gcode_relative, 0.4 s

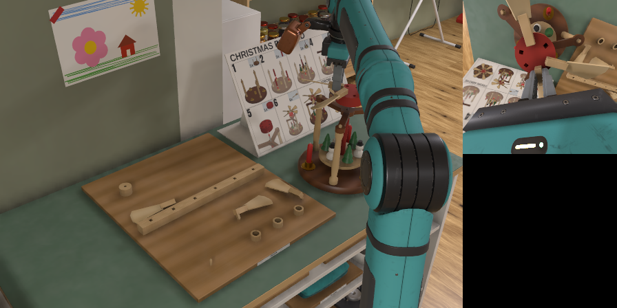R 402 -568 257, 2 -6 -100, -18 98 -7, 12. Camera -6 620 848, 43 -72 -55, -86 -52 0

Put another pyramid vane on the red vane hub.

G91 G1 X-0.1 Y-0.8 Z1.7 A0.0 B0.0 C0.0 S22.8
